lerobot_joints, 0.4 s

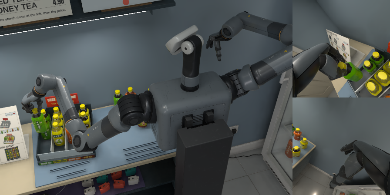R joints 49 130 -42 128 -73 47 -153, 441 -298 497, 0 0 -100, 100 -1 0, 96, tips 17 -13 122, 29 106 123, 6 107 125, -18 107 121. L joints 13 41 14 88 6 -90 56, 514 627 307, 0 -1 -100, -32 -95 1, 20, tips 16 -27 123, 25 -63 125, 6 -64 125, -14 -43 56. Torso joints 917. Camera -858 415 1476, 73 -20 -66, -28 -96 -3
{"right_j1.pos": 48.6, "right_j2.pos": 130.3, "right_j3.pos": -42.4, "right_j4.pos": 128.1, "right_j5.pos": -73.2, "right_j6.pos": 46.9, "right_j7.pos": -152.6, "right_grip.pos": 100, "right_thumb_x.pos": 16.9, "right_thumb_y.pos": -12.7, "right_thumb_z.pos": 121.9, "right_index_x.pos": 29.1, "right_index_y.pos": 106.0, "right_index_z.pos": 123.5, "right_middle_x.pos": 5.6, "right_middle_y.pos": 107.0, "right_middle_z.pos": 124.6, "right_ring_x.pos": -18.0, "right_ring_y.pos": 106.8, "right_ring_z.pos": 121.1, "left_j1.pos": 12.7, "left_j2.pos": 41.0, "left_j3.pos": 14.4, "left_j4.pos": 87.9, "left_j5.pos": 6.0, "left_j6.pos": -90.3, "left_j7.pos": 56.4, "left_grip.pos": 20, "left_thumb_x.pos": 16.3, "left_thumb_y.pos": -27.5, "left_thumb_z.pos": 123.4, "left_index_x.pos": 24.9, "left_index_y.pos": -62.9, "left_index_z.pos": 124.9, "left_middle_x.pos": 5.6, "left_middle_y.pos": -64.1, "left_middle_z.pos": 124.8, "left_ring_x.pos": -13.6, "left_ring_y.pos": -42.8, "left_ring_z.pos": 56.1, "t1.pos": 917.0}

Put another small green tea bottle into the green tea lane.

{"right_j1.pos": 48.7, "right_j2.pos": 130.5, "right_j3.pos": -42.7, "right_j4.pos": 128.2, "right_j5.pos": -73.0, "right_j6.pos": 46.7, "right_j7.pos": -152.9, "right_grip.pos": 100, "right_thumb_x.pos": 16.8, "right_thumb_y.pos": -12.7, "right_thumb_z.pos": 121.9, "right_index_x.pos": 29.1, "right_index_y.pos": 105.9, "right_index_z.pos": 123.5, "right_middle_x.pos": 5.6, "right_middle_y.pos": 107.0, "right_middle_z.pos": 124.6, "right_ring_x.pos": -18.0, "right_ring_y.pos": 106.8, "right_ring_z.pos": 121.1, "left_j1.pos": 14.3, "left_j2.pos": 37.3, "left_j3.pos": 10.3, "left_j4.pos": 78.5, "left_j5.pos": 0.0, "left_j6.pos": -84.7, "left_j7.pos": 64.9, "left_grip.pos": 4, "left_thumb_x.pos": 18.3, "left_thumb_y.pos": -45.2, "left_thumb_z.pos": 118.4, "left_index_x.pos": 23.9, "left_index_y.pos": -53.8, "left_index_z.pos": 122.0, "left_middle_x.pos": 5.6, "left_middle_y.pos": -56.0, "left_middle_z.pos": 121.5, "left_ring_x.pos": -13.4, "left_ring_y.pos": -42.2, "left_ring_z.pos": 56.7, "t1.pos": 917.2}
